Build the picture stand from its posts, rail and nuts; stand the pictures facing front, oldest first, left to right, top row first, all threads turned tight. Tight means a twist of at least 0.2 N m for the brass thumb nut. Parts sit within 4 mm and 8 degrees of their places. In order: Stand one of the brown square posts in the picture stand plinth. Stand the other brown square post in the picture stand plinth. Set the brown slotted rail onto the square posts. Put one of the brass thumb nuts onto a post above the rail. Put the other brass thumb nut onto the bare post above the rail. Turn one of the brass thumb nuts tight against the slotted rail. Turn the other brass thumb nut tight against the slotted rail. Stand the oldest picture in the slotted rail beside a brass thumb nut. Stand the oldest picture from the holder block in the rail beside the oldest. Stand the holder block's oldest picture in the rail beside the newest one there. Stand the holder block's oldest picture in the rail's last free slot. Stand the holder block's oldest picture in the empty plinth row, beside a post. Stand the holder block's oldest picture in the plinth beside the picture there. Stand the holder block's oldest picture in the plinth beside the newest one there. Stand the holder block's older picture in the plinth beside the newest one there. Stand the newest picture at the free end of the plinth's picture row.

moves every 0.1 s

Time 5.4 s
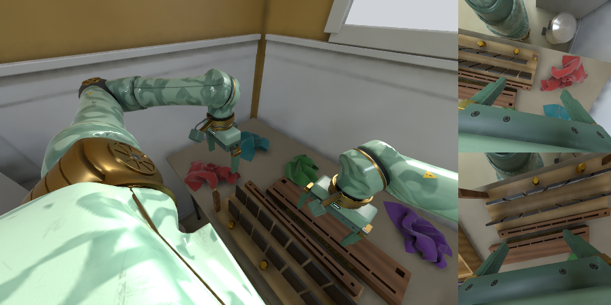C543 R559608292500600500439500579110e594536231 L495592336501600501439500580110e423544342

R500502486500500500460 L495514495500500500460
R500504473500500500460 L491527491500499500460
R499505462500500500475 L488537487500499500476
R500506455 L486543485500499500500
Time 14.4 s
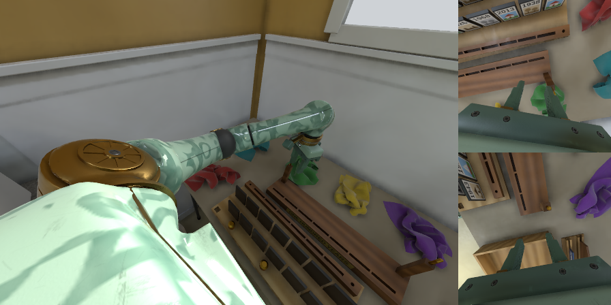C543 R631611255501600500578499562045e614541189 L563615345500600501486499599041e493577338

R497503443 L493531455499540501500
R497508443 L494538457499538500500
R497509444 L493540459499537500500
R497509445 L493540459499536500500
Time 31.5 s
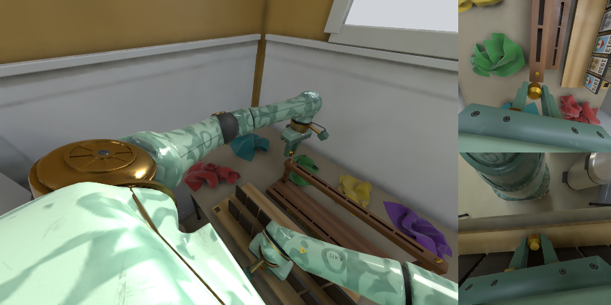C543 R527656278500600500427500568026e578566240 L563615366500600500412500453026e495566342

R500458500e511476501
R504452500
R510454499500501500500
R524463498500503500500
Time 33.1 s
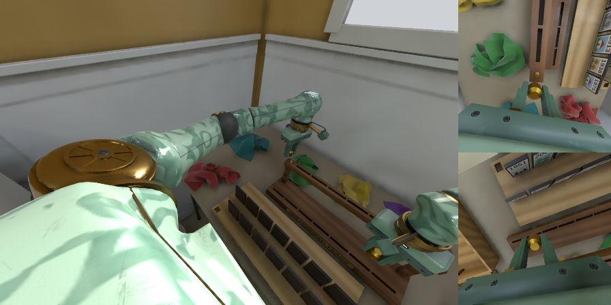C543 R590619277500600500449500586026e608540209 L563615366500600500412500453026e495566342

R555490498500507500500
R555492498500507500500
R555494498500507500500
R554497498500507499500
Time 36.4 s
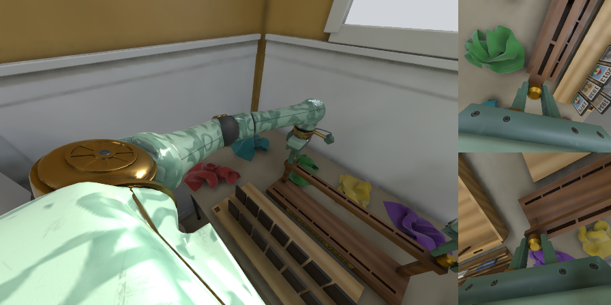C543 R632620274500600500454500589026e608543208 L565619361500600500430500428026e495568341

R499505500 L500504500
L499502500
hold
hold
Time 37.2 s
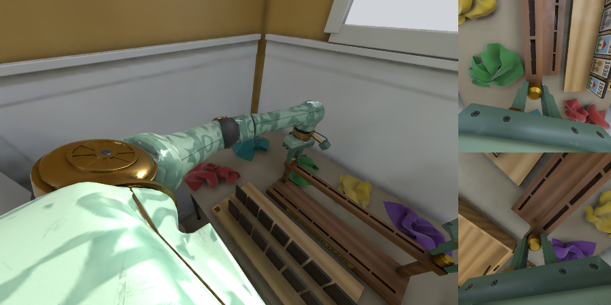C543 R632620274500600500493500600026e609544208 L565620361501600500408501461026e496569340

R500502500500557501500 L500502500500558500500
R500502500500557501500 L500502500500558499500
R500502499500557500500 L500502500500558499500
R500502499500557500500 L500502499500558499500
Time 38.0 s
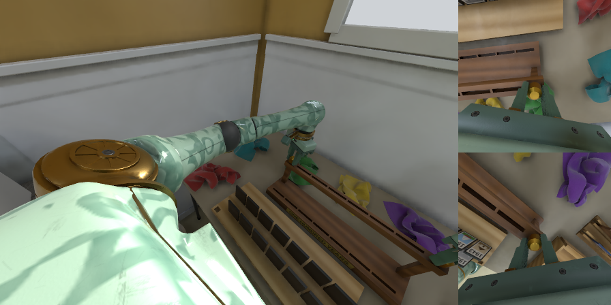C543 R632621274500600500600500502026e609547207 L565620362500600501469499595026e497572339

R500502499500557501500 L500502499499558499500
R500502499500557501500 L501502499499558499500
R500502499500557500500e500509499 L501502498499558499500
R499502499499557500500 L500502498500558500500
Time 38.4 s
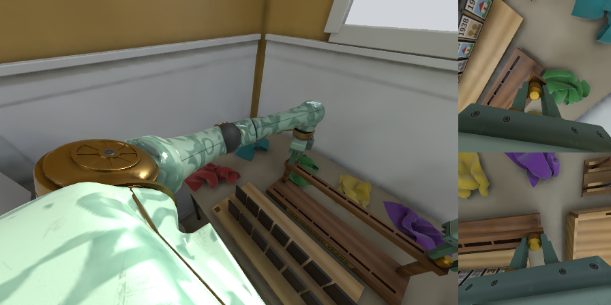C543 R632621274500600501563500422026e609549207 L565620362500600500557500582026e497573338

R499502499500557501500 L500502499500558500500
R500502499500556501500 L500502499499558500500
R500502499500556501500 L500502499499558500500
R499502499499557501500 L500502499500557499500
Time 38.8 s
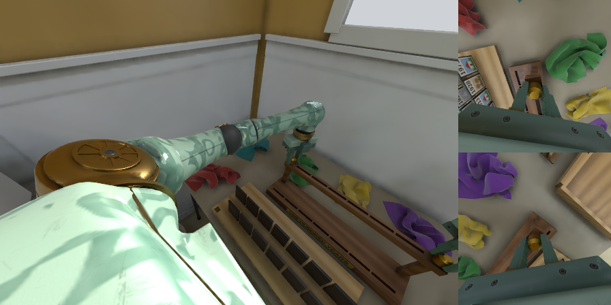C543 R632621274500600501488501401026e609552206 L566620361500600500599500514026e497573338

R499502499499557501500 L500502499500557499500
R499502499499557501500 L500502499499558499500
R499502499500557501500 L500502499499558500500
R499503499500557501500 L500502499500558499500
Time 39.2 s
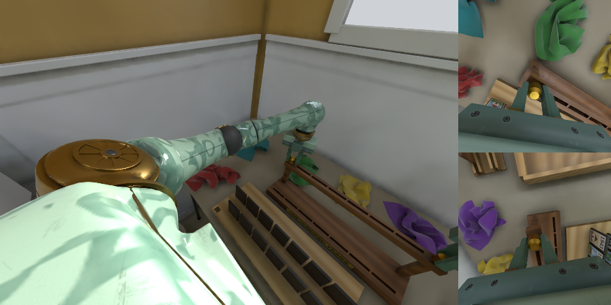C543 R632621274500600501426501433026e609554206 L565620362500600500584500445026e498574337

R499503499500557501500 L500502499499558499500
R499503499499557501500 L500502499499558499500
R499503499499557501500 L500502499499558499500
R499503499500553501510 L500502499499554500510
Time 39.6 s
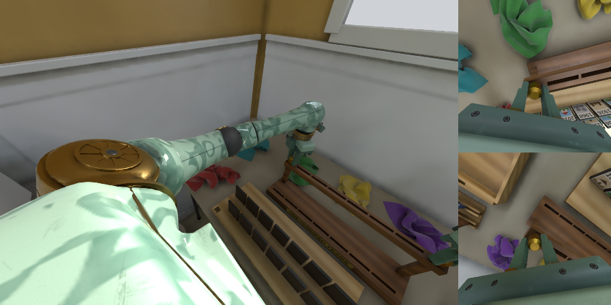C543 R632621274501600500402500518026e608557206 L565621362500600501506501400026e498575337

R499502499500534501509 L500501499499535500509
R500498500500510500500 L500500499499510500500
R500497500500479500500 L500500499499480499500
R499498499500456500500 L499500499499457499500
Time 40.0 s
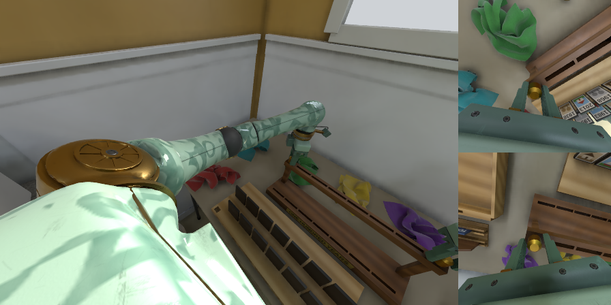C543 R632621274500600500406500535035e608557205 L565620361500600501488501401026e498575336

R500499499500445500500 L499500499500445500500
R500500500500444500500 L500500499500443501500
R500500500500443500500 L500499499500443500500
R499499500500443500500 L500499499500443500500
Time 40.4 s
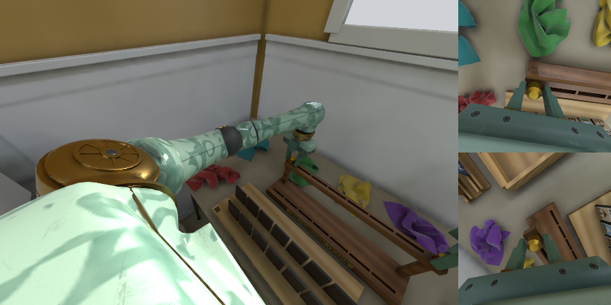C543 R632621274500600500406500466035e608554206 L565621361500600500555500417035e497574337

R499499500500443499500 L499499500500443500500
R500499500500443499500 L500500500500443500500
R500499500500443500500 L500500500500444500500
R499500500500443500500 L499499500500444501500
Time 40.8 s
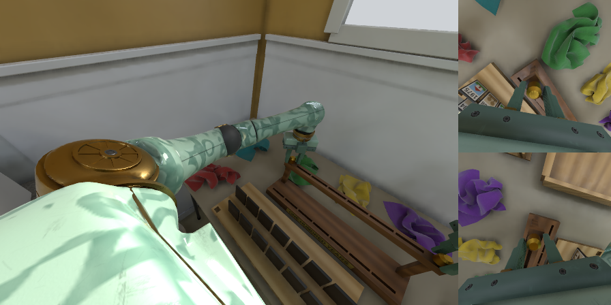C543 R632621274500600500471500404035e608552206 L566621361500600500600500494035e497574338

R499500499500443500500 L499499500500443501500
R500499499500443500500 L499499499500443500500
R500499500500444500500 L500500499500443500500
R500499500500443499500 L500500500500443500500
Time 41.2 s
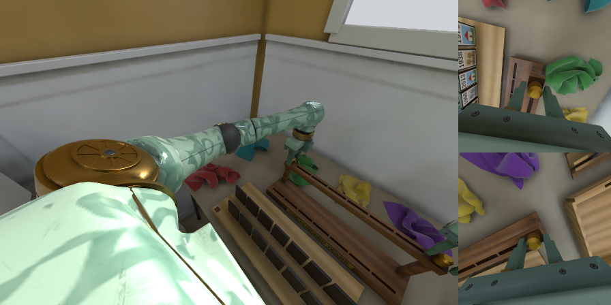C543 R632621274500600500541500409035e609549207 L565621361500600500579500561035e496573338

R500499500500443499500 L500500500500443501500
R499500499500443500500 L499499499500443501500
R499500499500443500500 L500499499500443500500
R500499500500443500500 L500499500500443500500
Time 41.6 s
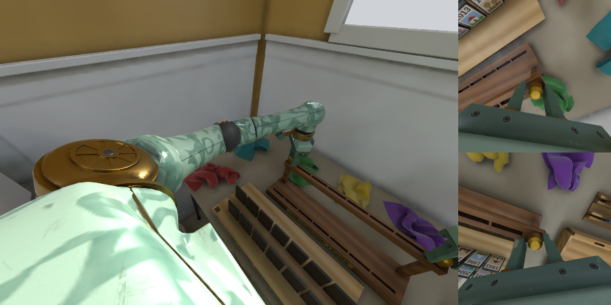C543 R632621274500600500598500478035e609547207 L565621361500600500499500600035e496572339

R500499500500444500500 L499499500500443500500
R500499500500444500500 L499499500500443500500
R500500499500443500500 L499500499500443500500
R499499500500443500500 L500500499500443500500
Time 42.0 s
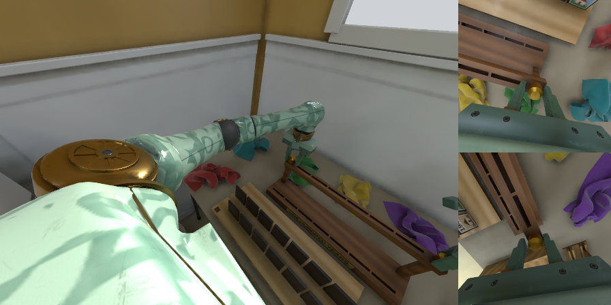C543 R632621274500600500583500556035e609546208 L565621361500600500426500567035e496570340

R499499500500443500500 L500499500500443500500
R499499500500443500500 L499499500500444501500
R500500499500443500500 L499499499500444500500
R500500499500443500500 L500500499500443500500
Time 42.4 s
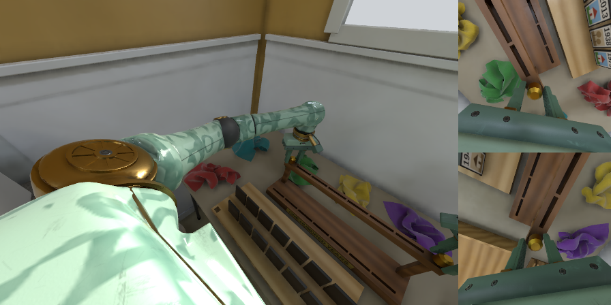C543 R632621274500600500515500599035e608545208 L565621361500600501400500492035e495569340

R500499500500443499500 L500499500500443500500
R499499500500447499500 L499499500500447500500
R499500500500466500500 L499499500500466500500
hold
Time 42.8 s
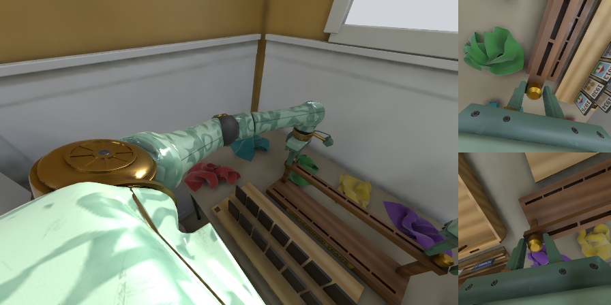C543 R632621274500600500448500585035e608544208 L565621361500600500429500429035e495567341

L500500499500498500500
hold
hold
R499499499500500500465 L500499500500500500465
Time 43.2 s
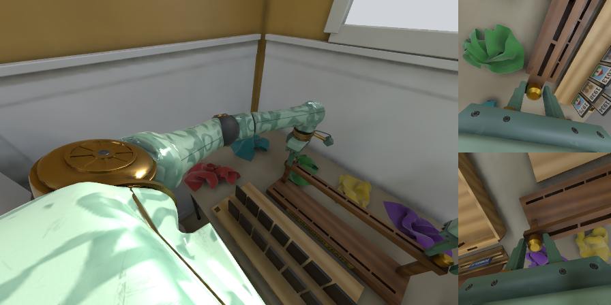C543 R632621274500600500447500585035e608544208 L565621361500600500430500428035e495567341

hold
R500499500
hold
R500499500500504500500 L499499499500504500500
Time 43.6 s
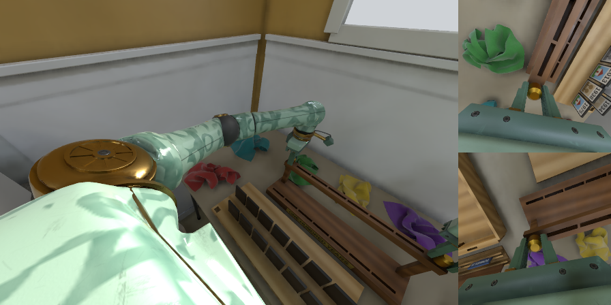C543 R632621274500600500446500584026e608544208 L565621361500600500431500428026e496567341

R500499500500523500500 L499499499500523500500
R500499499500543500500 L499499500500544499500
R500499499500554500500 L500499500500554499500
R500499499500557500500 L500499500500556499500
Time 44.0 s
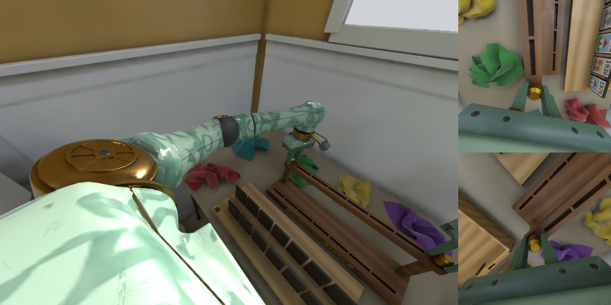C543 R632621274499600500495499600026e608544208 L565621361500600500404500472026e495568341

R500499499500557500500 L500499499500557500500
R499499499500557500500 L500499499500557499500
R499499499499557500500e500506499 L500499499500557499500
R499499499499557500500 L500499499499557499500
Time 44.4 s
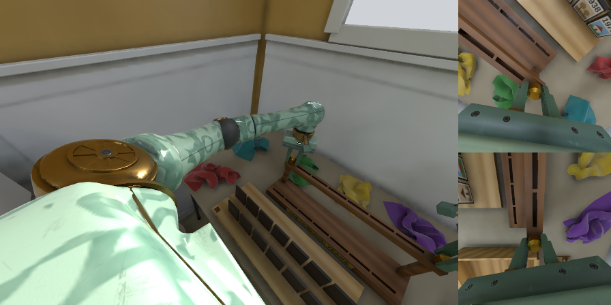C543 R632621274500600501562499578026e608546207 L565621361500600500409500542026e496570340

R500499498500557501500 L500499499499557499500
R500499498500557501500 L500499499499557499500
R499499499500557500500 L500500499500557499500
R499500499499557500500 L500500499499557499500
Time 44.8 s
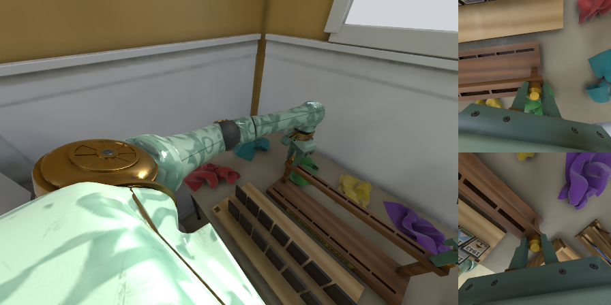C543 R632621274500600501600500497026e609548207 L565621361500600501479499598026e496571339

R499500499499557501500 L500500499499557499500
R499500499500557501500 L500500498499557499500
R499500499500556500500 L500500498499557499500
R499500499500557500500 L500500498499557499500
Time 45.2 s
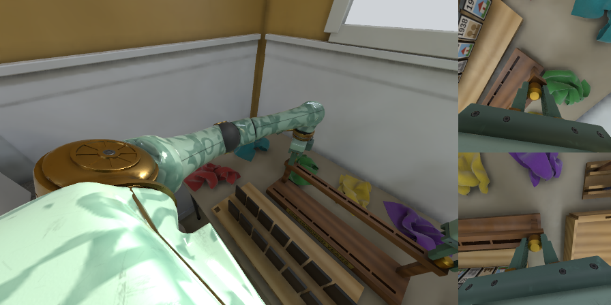C543 R632621274500600500566500425026e609549207 L565621361500600501557499582026e496572339

R499500499500557501500 L500500499499557500500
R499500499500557501500 L500500499500557500500
R499500499500557500500 L500500499500557500500
R499500499500557500500 L500500499499557499500
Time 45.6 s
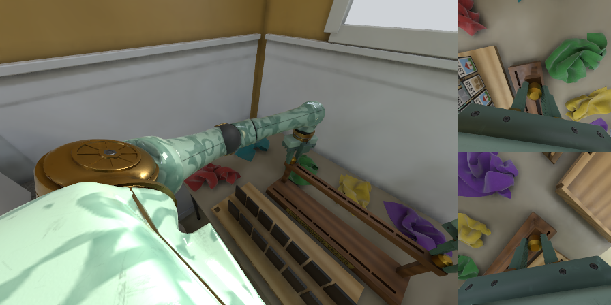C543 R632621274500600500500500400026e609551206 L565621361500600500597500524026e497573338

R499500500499557501500 L500500499499557499500
R500500500499557501500 L500500499500557499500
R499500499500557500500 L500500499500557499500
R499500499500556500500 L500500499500557499500
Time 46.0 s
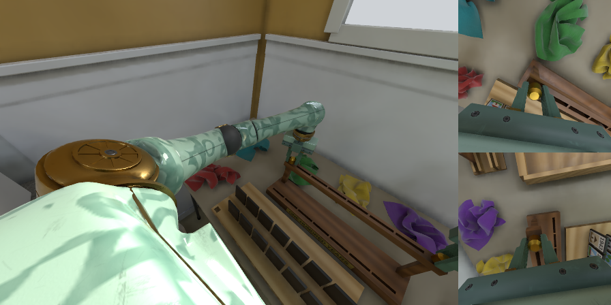C543 R632621274500600500427500432026e609554205 L565621361500600500583500445026e497574337

R500500499500557501500 L500500499500557499500
R500500499500557501500 L500500499499557499500
R499500499499557500500 L500500499499557499500
R499500499499553500510 L500500499499553499510
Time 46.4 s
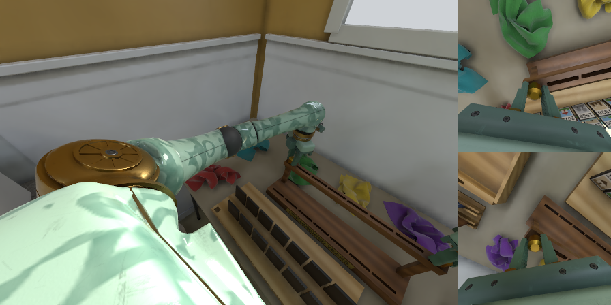C543 R632621274500600500401500517026e608556205 L565621361500600501506501400026e497575337

R500500500500534500509 L500500499499534499509
R500500499500513500500
L499499500500502500500
R499499500500496500500 L499499500500497500500
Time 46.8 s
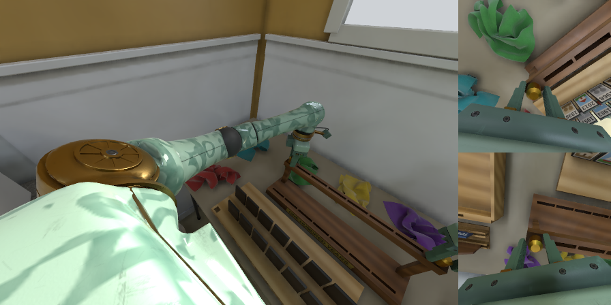C543 R632621273500600500411500546035e608557205 L565621361500600500476500403035e497575337

R499499500500477500500 L500499500500477500500
R500499500500456500500 L500499500500456500500
R500499500500445500500 L499499500500445500500
R500499500500443500500 L499499500500443500500
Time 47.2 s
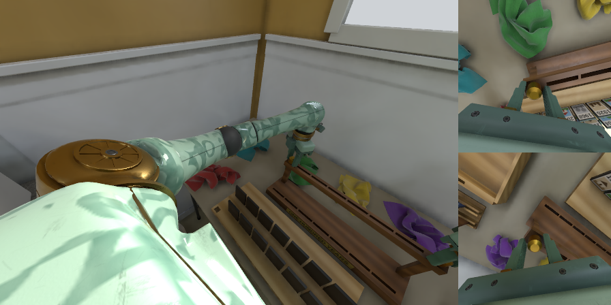C543 R632621274500600500400500496035e608555206 L565621361500600500527500404035e497575337

R499499500500443500500 L500499499500443500500
R499499500500443500500 L500500499500443501500
R499500499500443500500 L500500500500443501500
R500499500500444499500 L499499500500443500500
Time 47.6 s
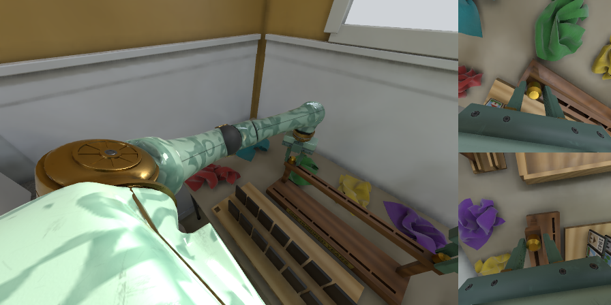C543 R632621274500600500435500424035e608553206 L565621361500600500589500455035e497574337

R500499500500444499500 L499499500500444500500
R499499500500443500500 L499499500500444500500
R500499500500443500500 L500499500500443501500
R500500499500443500500 L500499499500443501500
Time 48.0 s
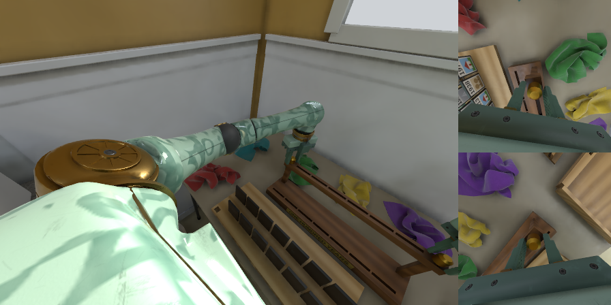C543 R632621274500600500501500400035e609550207 L565621361500600500597500524035e497573338

R500500499500443500500 L500500499500443500500
R499499500500443500500 L499500500500443500500e499501499
R499499500500443499500 L499499500500443501500
R500499500500443499500 L500499499500443501500
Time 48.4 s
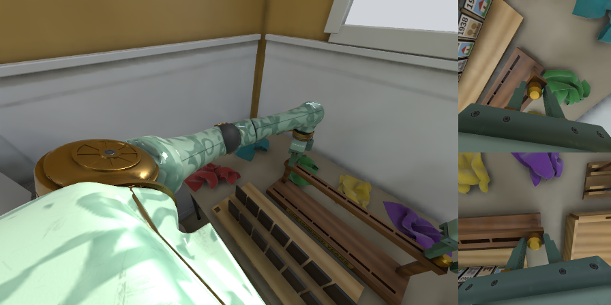C543 R632622274500600500581500441035e609548207 L565621361500600500539500592035e497573338

R500500499500443500500 L500500499500443500500
R500499500500444500500 L499500500500443500500
R499499500500443500500 L499499500500443500500
R499499499500443500500 L500499500500443501500
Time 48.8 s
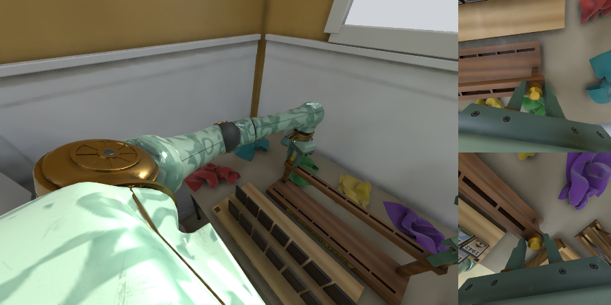C543 R632622274500600500600500509035e608547208 L565621361500600500468500595035e496572339

R500500499500443500500 L500499499500444501500
R500499500500443500500 L500499499500444500500
R500499500500443500500 L499499500500443500500
R499499500500443500500 L499499500500443500500
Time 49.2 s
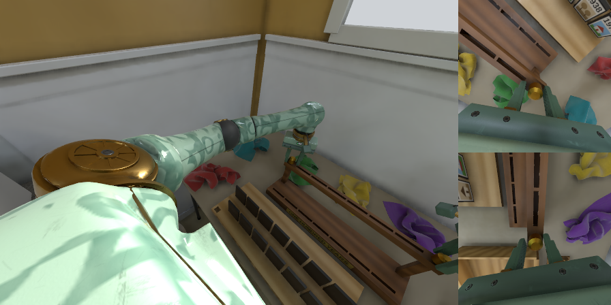C543 R632622274500600500561500579035e608545208 L566621361500600500409500542035e496570340

R499500500500444500500 L499499500500443500500
R499500500500443500500 L500500499500443500500
R500499500500443499500 L500499499500443500500
R500499499500447499500 L500499499500447501500
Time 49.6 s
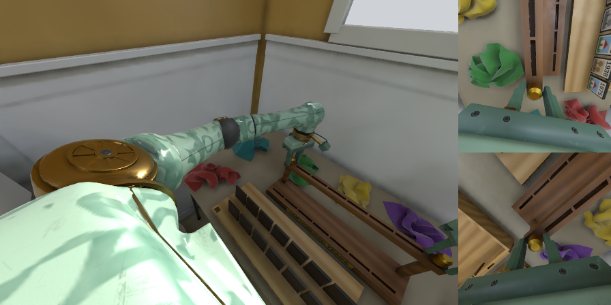C543 R632622274500600500473500596035e608544208 L566621361500600500412500452035e496569340

R499499499500466500500 L499499500500466500500
L499500500500487500500
R500499500500498500500
hold
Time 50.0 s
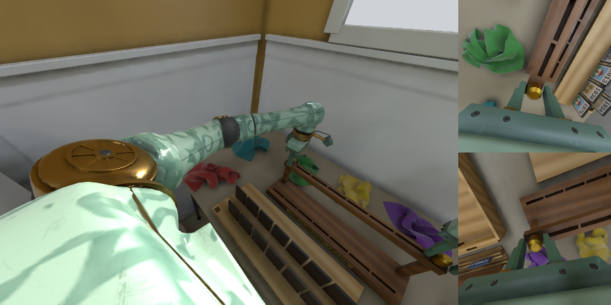C543 R632622274500600500446500584035e608544208 L565621361500600500431500428035e496569341

hold
R499500500500500500465 L500499499500500500465
hold
hold
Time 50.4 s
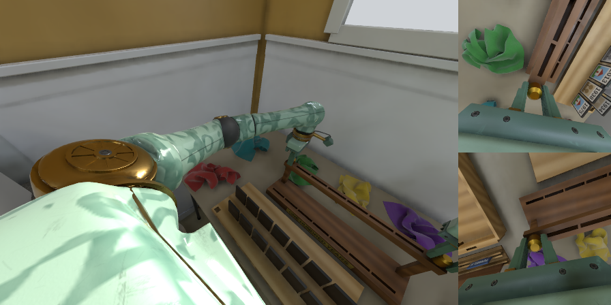C543 R632622274500600500446500584026e608544209 L565621361500600500431500428026e496569340

R500499499
R500499499500504500500 L500499500500504500500
R500499499500523500500 L500500500500523500500
R500499499500544500500 L499500500500544499500
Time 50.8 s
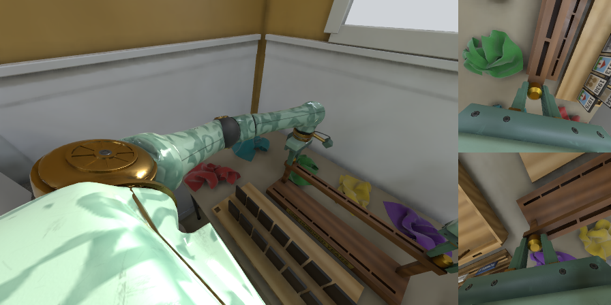C543 R632622274500600501465499594026e608544208 L566621361500600500417500445026e496569340

R500499499500555500500 L499500499500554499500
R500499499500557500500 L500500499500556499500
R500499499499557500500e500506499 L500500499500557499500
R500499499499557500500 L500500499500557499500
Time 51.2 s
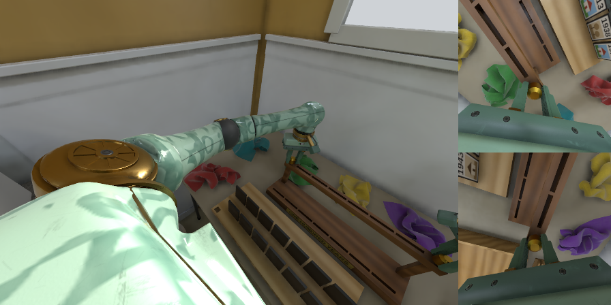C543 R632622274500600501535499594026e608545208 L565621361500600500401500513026e496570340

R499500499500557500500 L500500500500557499500
R499500499500557500500 L500500500500557499500
R499500499500557501500 L500500499499557499500
R500500499500557501500 L501500499499557499500
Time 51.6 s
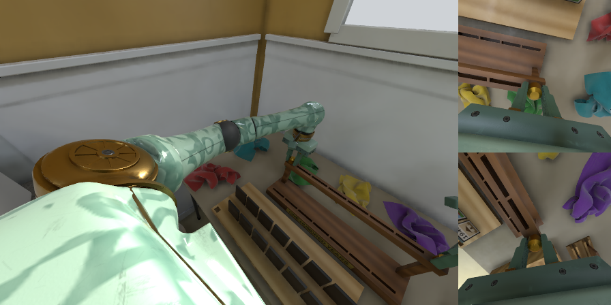C543 R632622274501600501593499538026e609547207 L565621361500600500442499581026e496571339

R499500499500557501500 L501500499499557499500
R499500499500557501500 L500500499499557499500
R499500499500557501500 L500500498499557499500
R499500499500557501500 L500500498499557499500
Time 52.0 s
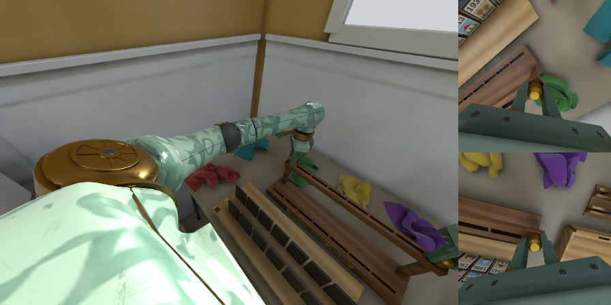C543 R632622274500600501586500449026e609549207 L565621362500600501530499595026e496572338

R499500499500557501500 L500500498499557499500
R499500499500557501500 L500500498499557499500
R499500499500557501500 L500500498499557500500
R499500499500557501500 L500500499499557500500
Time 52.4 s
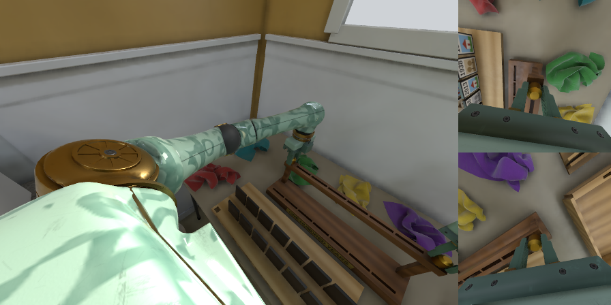C543 R632622274500600501531501405026e609550206 L565621361500600501585499552026e497573338

R499500500499556501500 L500500499499557500500
R499500500499557501500 L500500499499557500500
R499500499500557500500 L500500499499557500500
R499500499500557500500 L499500499499557499500
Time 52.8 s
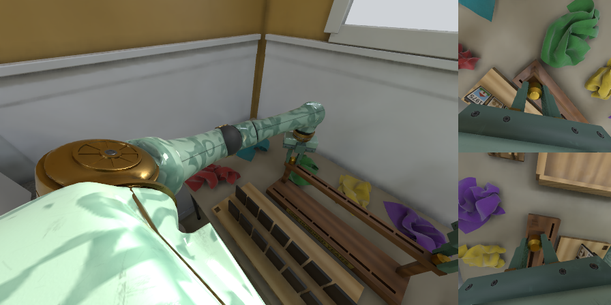C543 R632622274500600500443501418026e609553206 L565621361500600500593501463026e497574337

R499500499500557501500 L499500499499557499500
R500500499500557501500 L500500499499557499500
R499500499500557501500 L500500499500557500500
R499500499500557501500 L500500499500557499500
